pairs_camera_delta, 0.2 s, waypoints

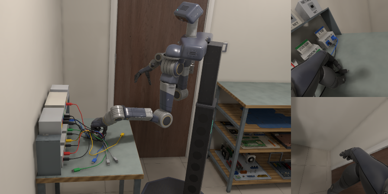R -20 -111 2238, -8 93 36, -95 -18 26, 96, tips 15 -12 123, 21 106 124, 4 106 125, -13 107 122, -28 104 102. L -260 205 1673, -11 81 57, 87 35 -33, 11, tips 15 -29 125, 15 -66 125, 6 -43 74, -10 -40 66, -21 -39 59. Base. Camera 834, 8 -93 -36

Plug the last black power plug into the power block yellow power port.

R: position x=+0 y=+0 z=+0 | L: position x=+0 y=+0 z=+0 rotation rx=+0.2 ry=-0.6 rz=+1.5 grip=+1 thumb thumb_x=+0 thumb_y=+0 thumb_z=+0 index index_x=+0 index_y=+0 index_z=+0 middle middle_x=+0 middle_y=+0 middle_z=+0 ring ring_x=+0 ring_y=+0 ring_z=+0 little little_x=+0 little_y=+0 little_z=+0
